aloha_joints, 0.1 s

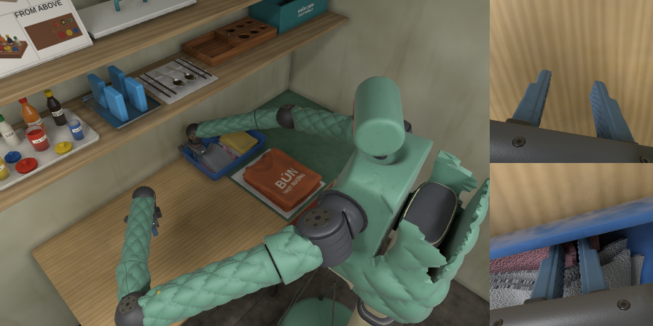R joints 67 19 -87 49 76 -72 -49, 989 -166 43, 0 0 -100, 99 -16 0, 16. L joints 64 55 -81 101 73 -80 -74, 761 340 172, 0 -1 -100, 87 -49 0, 42. Torso joints 871. Base. Camera -72 810 1440, 43 -57 -71, -80 -60 0
[1.118, 0.961, -1.406, 1.754, 1.276, -1.401, -1.292, 0.38, 1.174, 0.330, -1.519, 0.849, 1.328, -1.256, -0.864, 0.14, 0.871, 0.000, 0.000, 0.000]

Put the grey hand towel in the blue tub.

[1.118, 0.961, -1.406, 1.754, 1.276, -1.401, -1.292, 0.38, 1.174, 0.327, -1.519, 0.843, 1.329, -1.256, -0.866, 0.14, 0.871, 0.000, 0.000, 0.000]
